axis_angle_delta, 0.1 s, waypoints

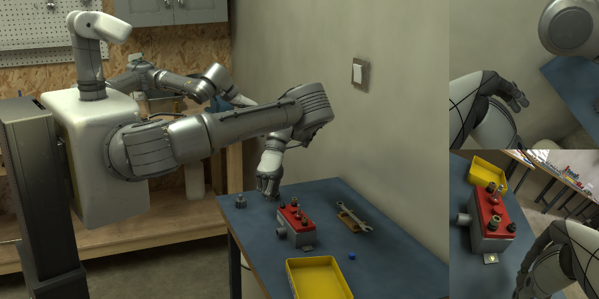R 520 -97 50, -6 -5 -100, -86 -50 8, 1, tips 18 38 122, 19 62 123, 7 48 68, -11 46 60. L 606 129 182, 0 0 -100, -95 31 0, 67, tips 12 -9 134, 26 -92 136, 6 -93 136, -11 -44 71. Base. Camera -232 -1016 692, 50 78 -37, 83 -55 -4

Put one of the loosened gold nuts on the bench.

right position: 0.0 0.0 -4.4; rotation: 0.64 -0.75 -0.16 0.6; gripper: 0.1; thumb: 0.1 0.9 -0.3; index: 0.2 -0.9 -0.4; middle: 0.0 0.0 0.0; ring: 0.0 -0.1 0.0
left position: -0.1 -0.2 0.1; rotation: -0.29 -0.88 -0.37 0.3; gripper: 6.7; thumb: 0.0 0.0 0.0; index: 0.0 0.0 0.0; middle: 0.0 0.0 0.0; ring: 0.0 0.0 0.0
base: 0.0 0.0 0.0
